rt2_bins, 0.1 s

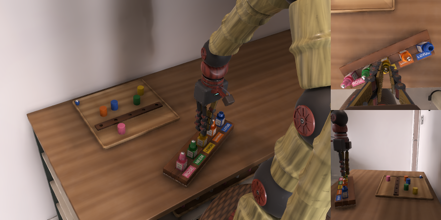R 360 -227 123, 1 0 -100, -29 -96 0, 14. Base. Camera -36 504 878, 47 -61 -65, -77 -63 4

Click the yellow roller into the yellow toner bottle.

0 128 128 126 128 128 128 238 128 128 128
